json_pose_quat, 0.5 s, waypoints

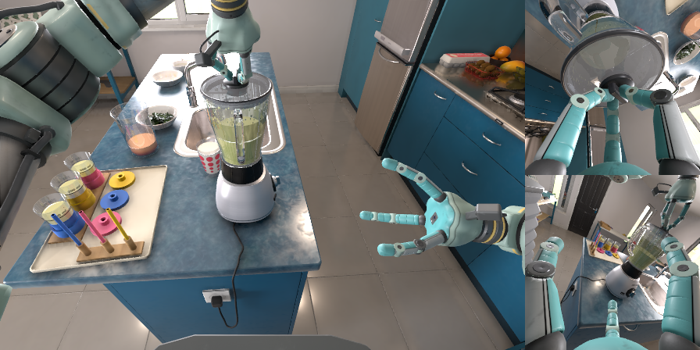R 391 -211 292, 21 98 1, 98 -21 0, 142, tips 0 -82 146, 71 41 147, -71 41 146. L 647 49 431, 43 -1 -90, 0 100 -1, 3, tips 0 18 144, 3 -3 144, -5 -2 147. Base. Head 0 43. Camera 106 -2 643, 73 0 -68, 0 -100 0
{"right": {"position": [0.391, -0.211, 0.292], "rotation": [0.446, -0.547, -0.445, -0.551], "gripper": 0.142, "thumb": [0.000, -0.082, 0.146], "index": [0.071, 0.041, 0.147], "middle": [-0.071, 0.041, 0.146]}, "left": {"position": [0.647, 0.049, 0.431], "rotation": [0.219, 0.000, 0.976, -0.005], "gripper": 0.003, "thumb": [0.000, 0.018, 0.144], "index": [0.003, -0.003, 0.144], "middle": [-0.005, -0.002, 0.147]}, "base": [0.000, 0.000, 0.000], "head": [0.001, 0.750]}

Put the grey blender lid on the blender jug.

{"right": {"position": [0.393, -0.211, 0.293], "rotation": [0.446, -0.548, -0.445, -0.551], "thumb": [0.000, -0.081, 0.147]}, "left": {"position": [0.651, 0.047, 0.435], "rotation": [0.209, -0.002, 0.978, -0.009], "gripper": 0.050, "thumb": [0.000, -0.016, 0.120], "index": [-0.034, 0.020, 0.098], "middle": [0.037, 0.022, 0.094]}, "base": [0.000, -0.001, 0.000]}
